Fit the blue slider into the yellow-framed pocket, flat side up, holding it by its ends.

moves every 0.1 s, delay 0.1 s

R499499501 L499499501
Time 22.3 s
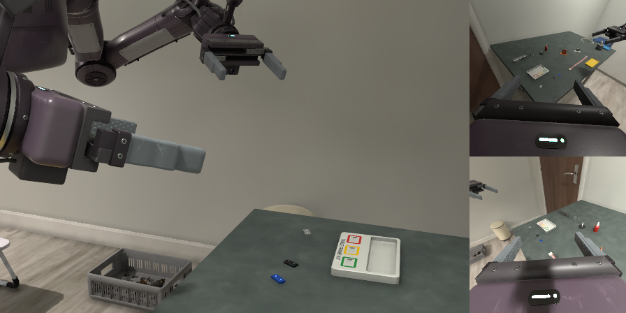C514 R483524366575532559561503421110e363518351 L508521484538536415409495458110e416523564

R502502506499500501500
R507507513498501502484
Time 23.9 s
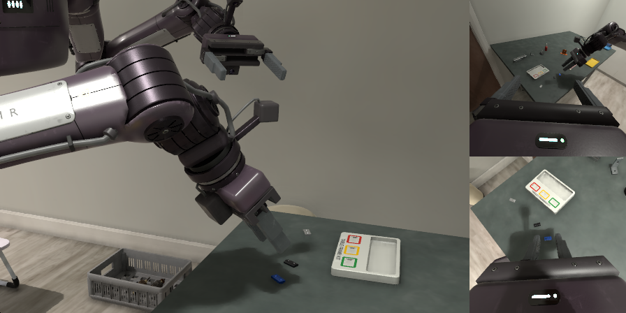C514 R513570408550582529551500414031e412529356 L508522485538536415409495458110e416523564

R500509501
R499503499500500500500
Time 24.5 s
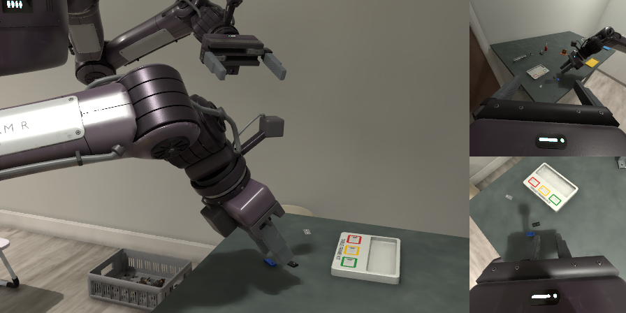C514 R514572409549582529551500414031e412529356 L508522484538536415409495458110e416523564

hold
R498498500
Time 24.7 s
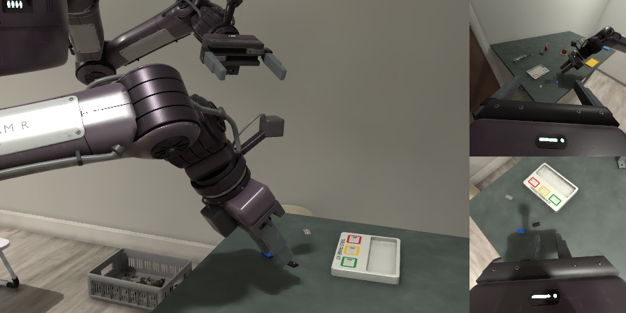C514 R514572409549582529551500414031e412529356 L508522484538536415409495458110e416523564

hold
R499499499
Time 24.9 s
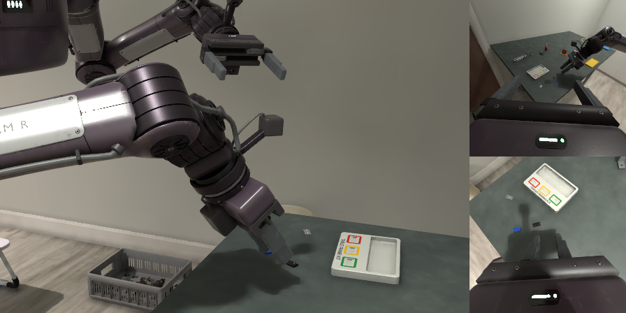C514 R514572409549582529551500414031e412529356 L508521485538536415409495458110e416523564

hold
hold
R499499508
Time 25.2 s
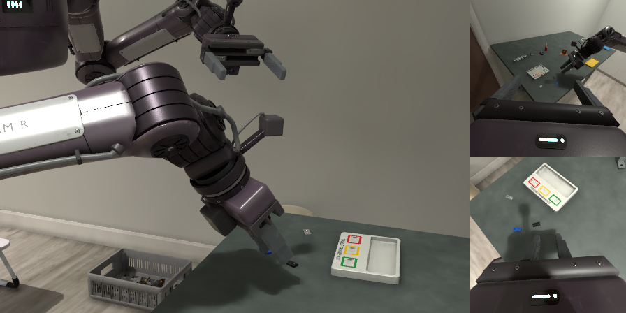C514 R514572409549582529551500414031e412529356 L508521484538536415409495458110e416523564

R498500518500501500500e505507511
R498502529500502500500e506510516
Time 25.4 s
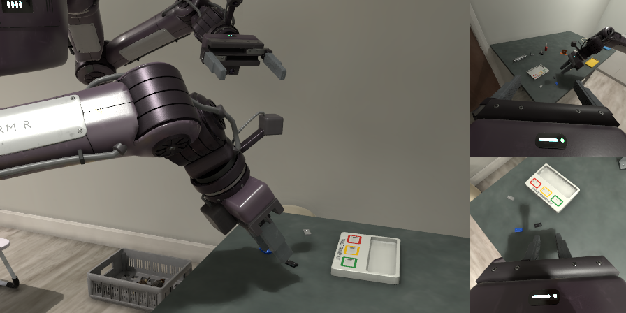C514 R514572411550582529550500414031e412529357 L508521484538536415409495458110e416523564

R497504536500502500500e507509518
R497506534e506508517
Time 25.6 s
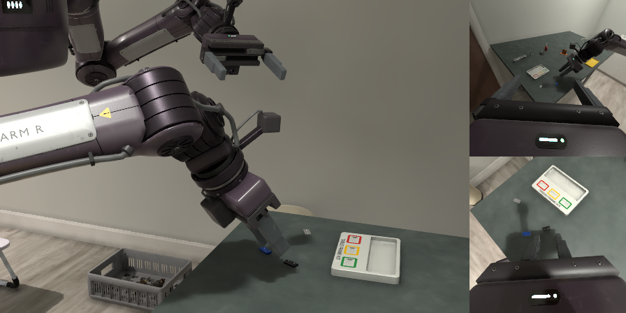C514 R513573420550582528549500413031e414533362 L508521485538536415409495458110e416523565

R497508529500501500500
R498511522
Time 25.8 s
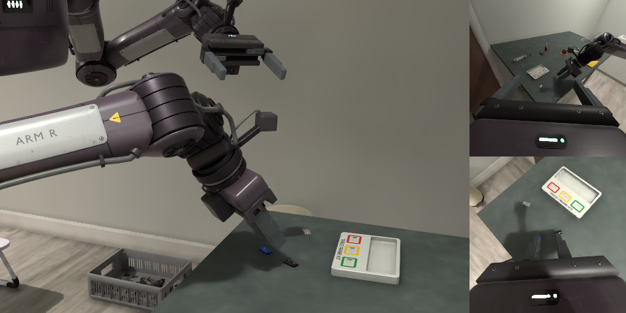C514 R513575427550582527548500412031e415534365 L508522485538536415409495458110e416523564

R498512514
R498510507
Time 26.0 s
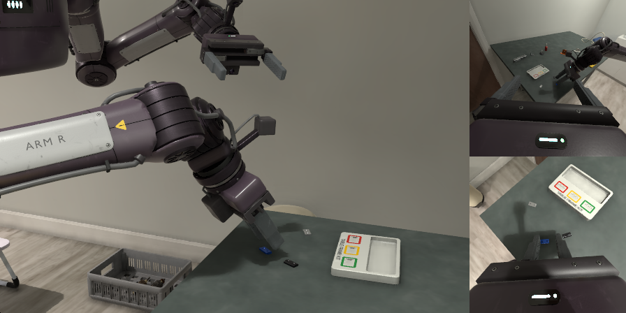C514 R513578431550582527548500412031e415535367 L508522485538536415409495458110e416523564

R499507503
R499503500
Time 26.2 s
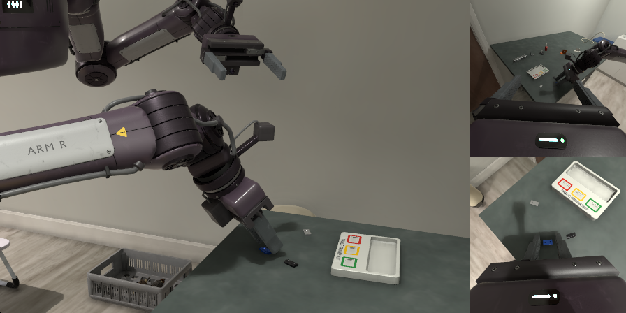C514 R513579432550582527548500412031e415535367 L508522485538536415409495458110e416523564

R499501499
hold
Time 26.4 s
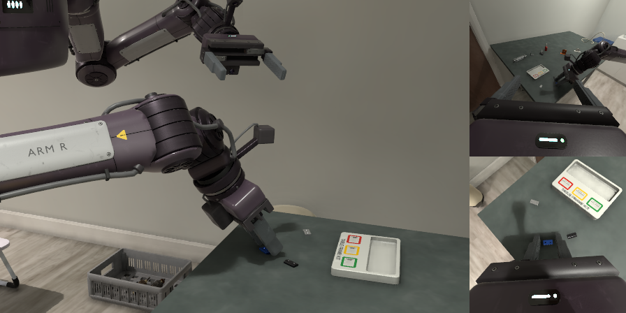C514 R513580432550582527548500412031e415535367 L508521485538536415409495458110e416523564

hold
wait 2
R498499500500501499483
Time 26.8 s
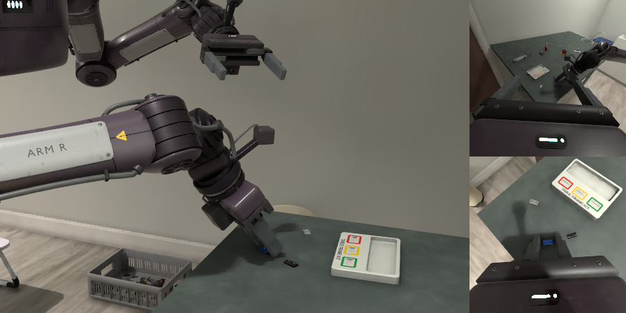C514 R513580432550582527548500412031e415535367 L508522485538536415409495458110e416523564

hold
R499500500500500500500
